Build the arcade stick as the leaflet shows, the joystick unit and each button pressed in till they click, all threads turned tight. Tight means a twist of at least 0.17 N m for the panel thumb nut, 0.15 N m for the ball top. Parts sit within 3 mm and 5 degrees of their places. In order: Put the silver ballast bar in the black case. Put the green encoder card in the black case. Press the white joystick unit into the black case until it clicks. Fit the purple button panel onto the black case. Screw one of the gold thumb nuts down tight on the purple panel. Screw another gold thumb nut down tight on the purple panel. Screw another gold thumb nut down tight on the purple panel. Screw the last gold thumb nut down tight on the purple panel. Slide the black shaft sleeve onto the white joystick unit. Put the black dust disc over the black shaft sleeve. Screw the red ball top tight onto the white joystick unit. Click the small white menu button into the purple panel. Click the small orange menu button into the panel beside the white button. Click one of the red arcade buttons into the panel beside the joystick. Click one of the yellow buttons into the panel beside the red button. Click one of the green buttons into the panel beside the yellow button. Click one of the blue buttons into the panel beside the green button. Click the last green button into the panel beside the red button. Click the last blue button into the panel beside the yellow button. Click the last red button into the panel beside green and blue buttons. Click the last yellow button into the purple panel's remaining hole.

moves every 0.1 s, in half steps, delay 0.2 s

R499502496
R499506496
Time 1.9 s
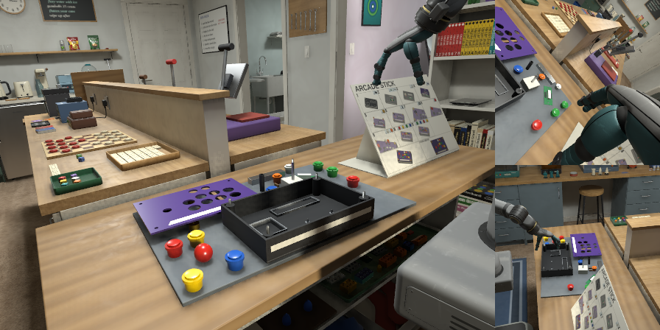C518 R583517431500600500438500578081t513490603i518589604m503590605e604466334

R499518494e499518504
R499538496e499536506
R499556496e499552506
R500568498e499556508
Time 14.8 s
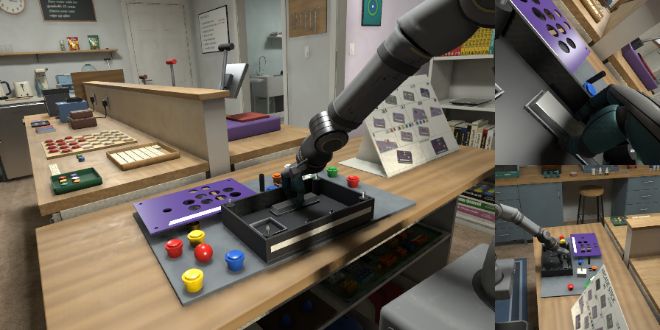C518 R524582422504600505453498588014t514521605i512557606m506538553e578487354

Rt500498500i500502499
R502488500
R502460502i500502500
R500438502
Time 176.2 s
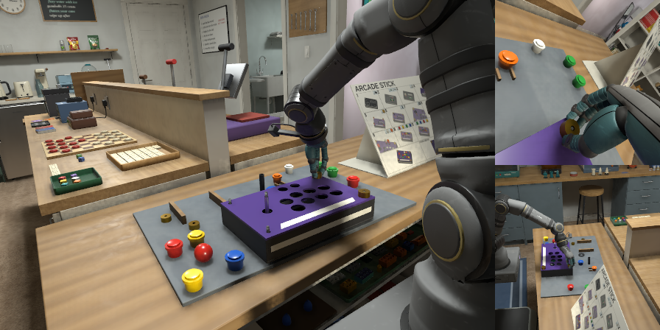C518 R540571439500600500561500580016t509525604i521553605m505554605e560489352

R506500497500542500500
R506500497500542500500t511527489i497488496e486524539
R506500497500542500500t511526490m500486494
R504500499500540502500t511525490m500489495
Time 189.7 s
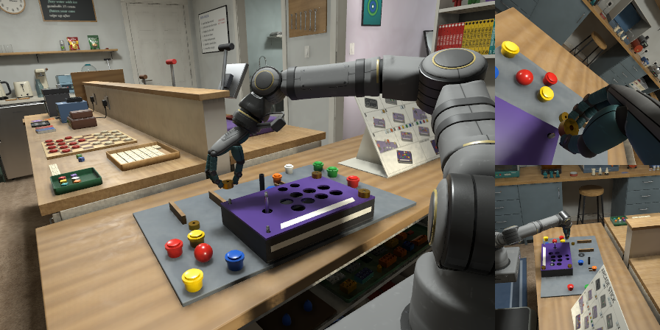C518 R487562408500600500403500475019t512524604i519556605m505554605e584516380

hold
R504512499
R504522499
R504532499
R504534497t499510497m500495499
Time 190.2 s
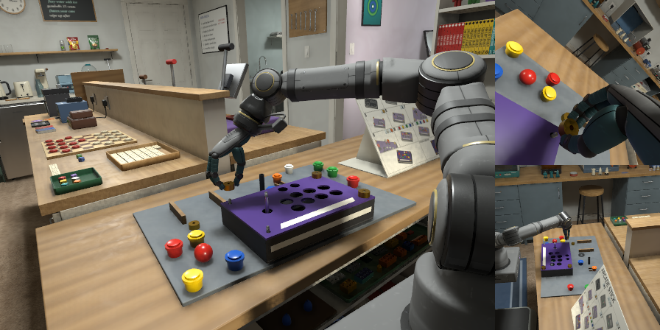C518 R487563408500600500403500474019t512524604i519556605m505554605e584517380

R504532497
R504526497
R504516499
hold
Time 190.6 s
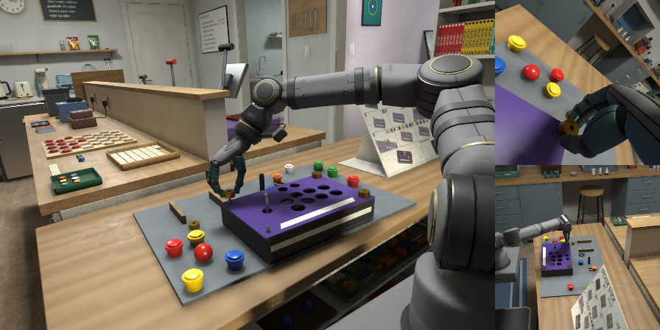C518 R487568408500600500403500474018t511524604i519556605m505555606e584518381

hold
hold
R504504499t501509498
R504508499
R504508499500508500500
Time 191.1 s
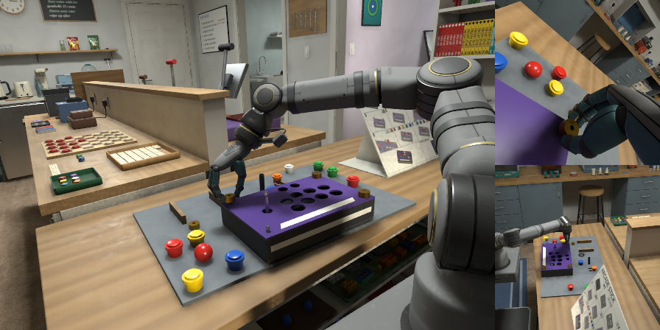C518 R487569408500600500403500474018t511524604i519556605m505555606e584519381

R504506497500520500500e488490498
R504504499500544500500
R504504499500564500500
R504502499500586500500
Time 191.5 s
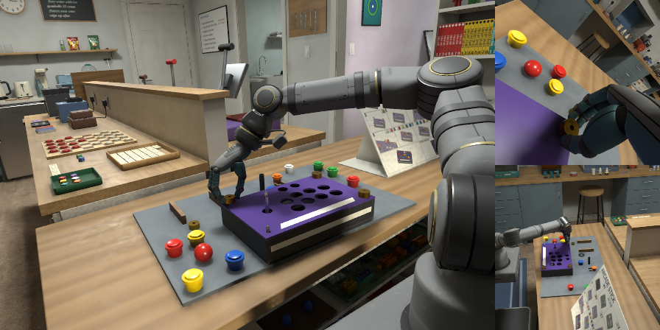C518 R487570408500600500402500479018t511524604i519555605m505554606e585517380

R504502497500596500500
R506502497500600500500t503508498
R506502497500596502500t504510498
R508502497500592502500m500495498
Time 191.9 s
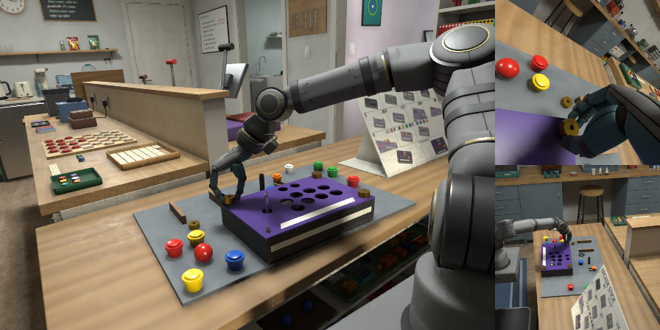C518 R487570408501600500403501524018t510524604i520555604m505554605e582500367

R508500497500590502500
R506498497500590500500
R504496497502590500500
R504494497502590502500e433494474
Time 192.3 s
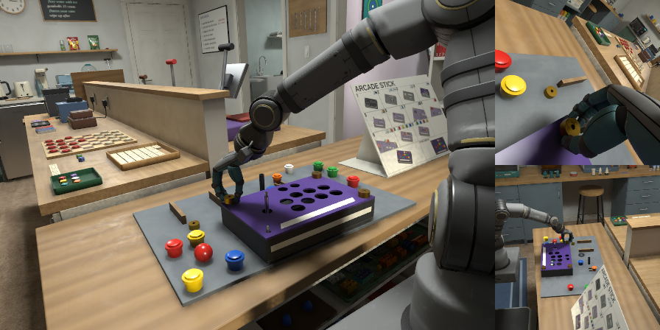C518 R487571408501600499426501568017t511524604i520555604m505553605e566487349

R502496498504592501500
R502496498504598501500
R502498500502608500500
R502498500502620500500
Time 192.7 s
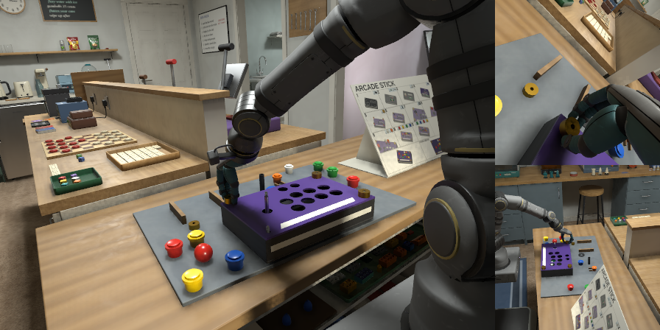C518 R487571408500600498467501594018t511524604i520555605m505553605e557486344

R502498500502630498500
R502498500502636498500
R502500498502640498500t505511497m500497499e403580580
R502500498501640496500
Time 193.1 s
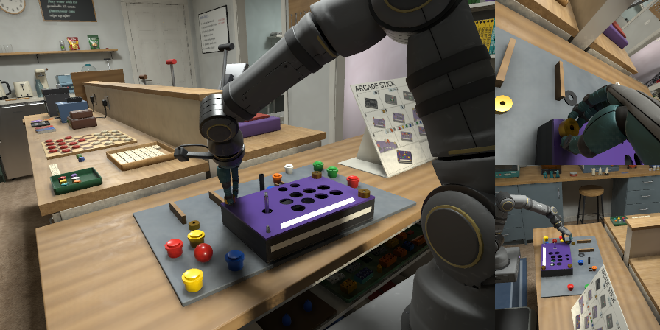C518 R487570408499600499531502595018t510523605i519554604m505552605e548491352

R502500498499636496500
R504500499499620496500
R504502499500600498500t505509498i500498500m500497499
R506502497500566498500t501502500i500499500m500498499
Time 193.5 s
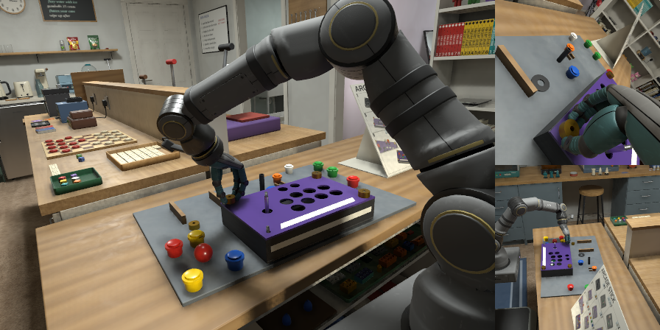C518 R487570408499600500587501549019t510523604i519554604m505553605e536502361

R506502497500538498500t499499500i500501500m500499500
Rt499498500m500500499
Rt499498500i500502500m500501500
Rt500498500i500503500m500502499
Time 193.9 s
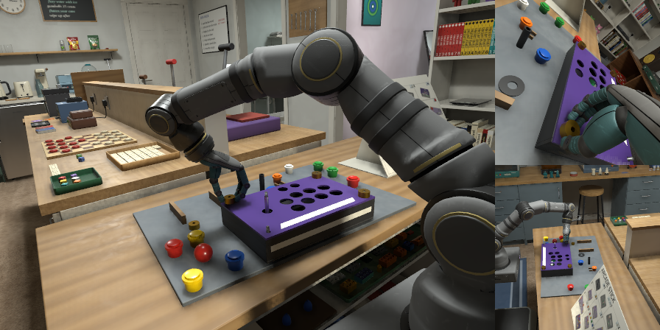C518 R487570408500600501599500516020t510522605i519555605m505555606e532506364

R506502497t500496500i500504500m500504500
Ri500502500
Rt501497500m500504500
Rt502499500i500501501
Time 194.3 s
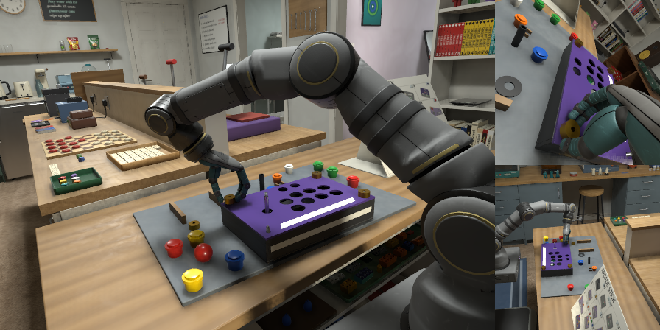C518 R487570408500600500599500513027t510519605i519558605m505558605e532507364

R506502497500498500500t502500500
R504502497500488500500t502501500
R504502497500474500500i500501500
R504502497500450502500
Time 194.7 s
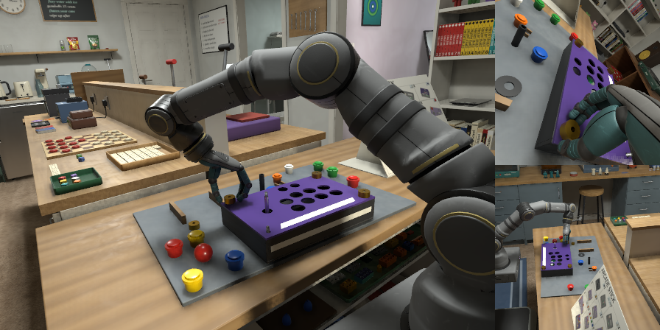C518 R487570408501600500599499513030t511517605i520560605m505560605e532507364

R504502497498426502500e520472487
R504500497500398502500
R504500497500376500500
R504498497500362500500
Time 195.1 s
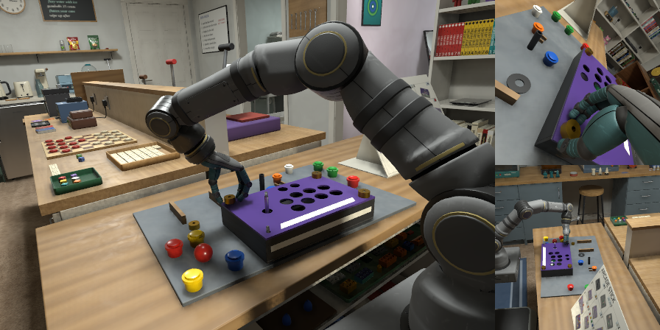C518 R487571408500600500594500534030t512518605i520560605m505561605e534503362

R503498495500356500500
R505500495500356500500e573452450
R505500495500360502500
R506500497500370502500
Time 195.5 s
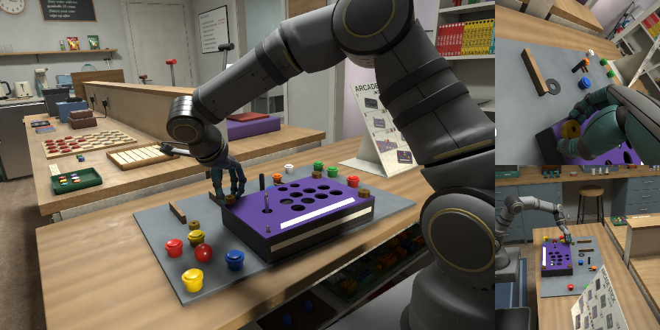C518 R487570408500600499541501591030t512518605i520560605m505561605e549490352

R506498497500382502500
R506498497500394502500
R506498499500402502500
R508498499500406502500e552512547
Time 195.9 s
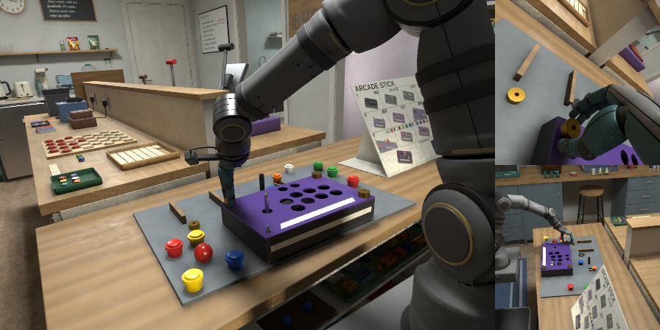C518 R487571407501600499472501596030t512518605i520560605m505561605e558486344

R506498501500406502500
R504496501499406504500
R505494503499406504500
R505494503499402504500
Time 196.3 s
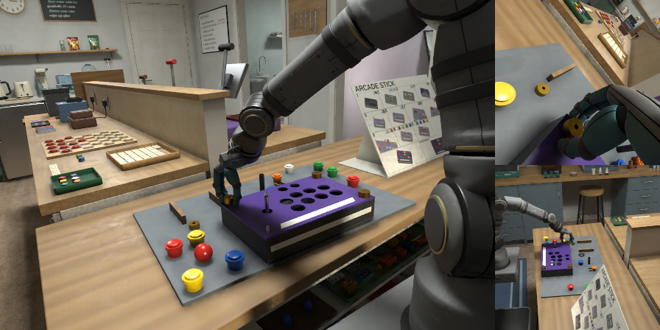C518 R487571407502600500428502570030t513518605i520560605m505561605e568488351

R505494503499396504500i501500500
R504496501499382504500
R506498501498370502500
R506500501498360502500
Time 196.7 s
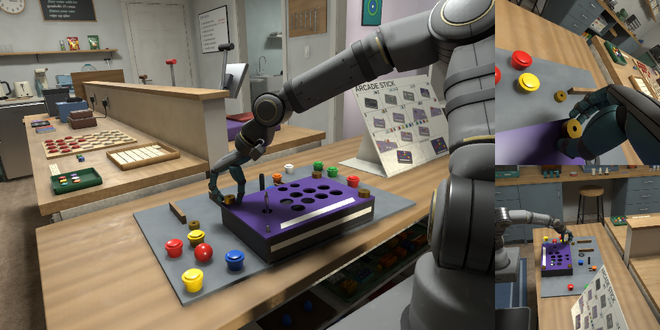C518 R487571407502600500403501523030t513518605i520561605m505561605e584505371

R506502499498354502500
R504504499498352502500
R504504497498356500500t500503500i500497500m500497500e347580546
R503504495498372500500t500505500i500495500m500495500
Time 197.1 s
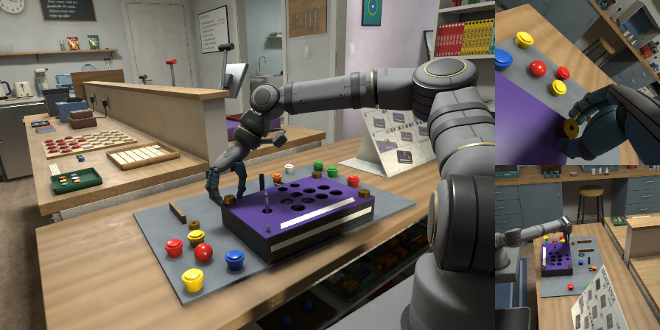C518 R487570408501600501409501459030t513518605i520561605m505561605e581521383

R505502493498394498500t500505500i500495500m500495500
R505502493498430498500t500505500i499495500m500495500
R505500495t500503499i499498499m500499499
Rt500506498i499497499m500498499
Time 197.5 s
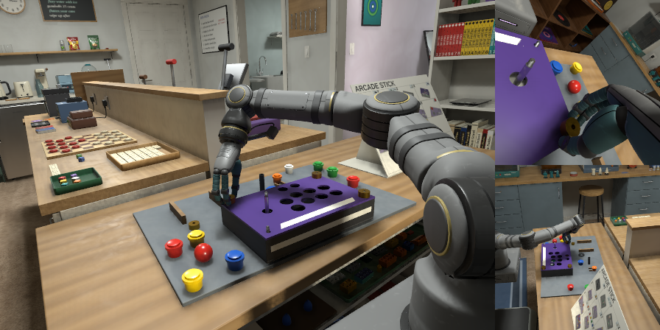C518 R487571408500600500464500407022t513522605i521557606m505556605e560532389

R506500497502500500500t501510497i499497499m500497498
R504500497502528500500
R504500497502560500500t500510498i500495499m500495499
R504500497500596500500
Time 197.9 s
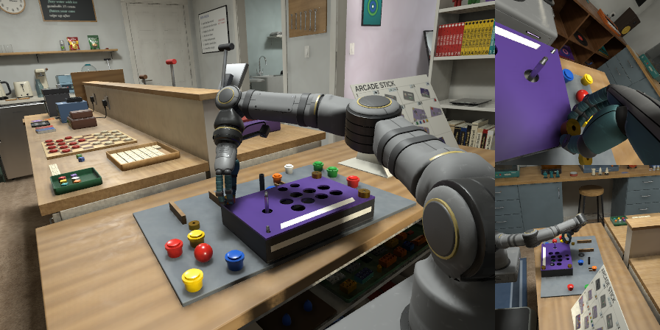C518 R487571408500600499473499404019t513524604i520555605m505556605e557532388

R504500497500624502500
R504498497500640502500e607446469
R504498497500646502500
R504500497498646502500
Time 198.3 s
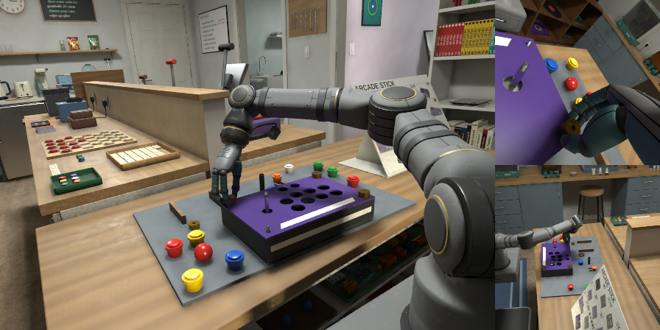C518 R487571408501600501430501429018t512524604i521555605m505555605e575526386

R504500497499644504500
R504500497501632504500
R504500499501620504500
R506502497500608502500
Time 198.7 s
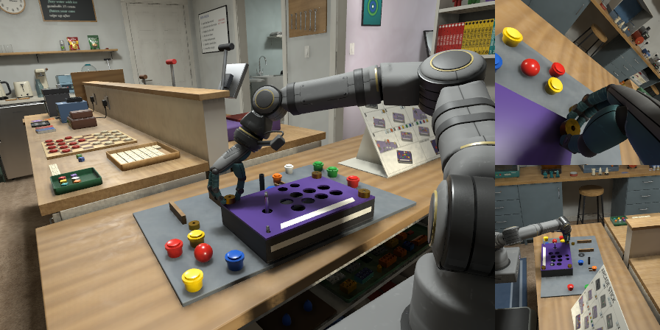C518 R487571407502600500400502500018t512524604i520554605m505555605e584507373

R508500499500602502500t503511497i499497499m500496498
R508498499500598502500
R508498499500596502500
R506496499502596502500
